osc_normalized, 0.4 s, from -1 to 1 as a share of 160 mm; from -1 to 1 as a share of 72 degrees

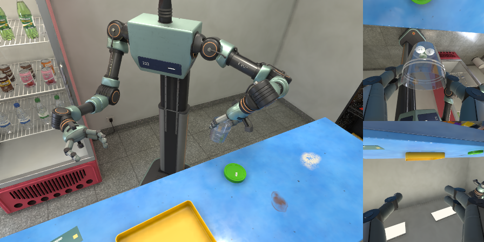R 653 -35 133, 42 91 0, -91 42 0, 85, tips 0 -52 146, 12 50 147, -12 50 147. L 369 369 153, -21 -47 -86, 75 -64 17, 69, tips 0 44 145, 12 -43 147, -12 -41 146. Camera 1053 408 718, -73 -22 -64, -32 95 5

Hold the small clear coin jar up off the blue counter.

[0.000, 0.002, 0.000, 0.000, 0.000, 0.000, -0.35, 0.000, 0.000, 0.000, 0.000, 0.000, 0.000, 0.000, 0.000, 0.000, 0.565, -0.100, -0.005, -0.098, 0.050, 0.351, 0.14, 0.000, 0.000, 0.000, 0.000, 0.000, 0.000, 0.000, 0.000, 0.000]
